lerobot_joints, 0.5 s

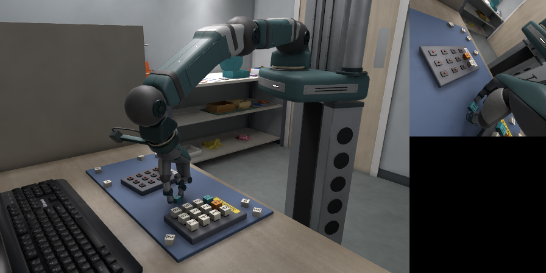R joints -41 83 33 93 170, 515 379 27, 3 16 -99, -65 -74 -14, 14, tips 15 26 124, 15 67 125, 7 43 74. Torso joints 638. Camera 586 1008 365, -21 -93 -30, -98 22 0
{"j1.pos": -40.7, "j2.pos": 83.3, "j3.pos": 33.0, "j4.pos": 93.1, "j5.pos": 170.0, "grip.pos": 15, "thumb_x.pos": 15.0, "thumb_y.pos": 26.1, "thumb_z.pos": 124.2, "index_x.pos": 14.9, "index_y.pos": 67.3, "index_z.pos": 125.3, "middle_x.pos": 6.7, "middle_y.pos": 43.5, "middle_z.pos": 73.9, "t1.pos": 637.8}

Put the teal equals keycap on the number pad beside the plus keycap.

{"j1.pos": -40.7, "j2.pos": 82.6, "j3.pos": 34.7, "j4.pos": 91.8, "j5.pos": 169.5, "grip.pos": 3, "thumb_x.pos": 15.1, "thumb_y.pos": 34.0, "thumb_z.pos": 124.3, "index_x.pos": 16.1, "index_y.pos": 58.5, "index_z.pos": 125.5, "middle_x.pos": 6.6, "middle_y.pos": 43.5, "middle_z.pos": 74.1, "t1.pos": 637.8}
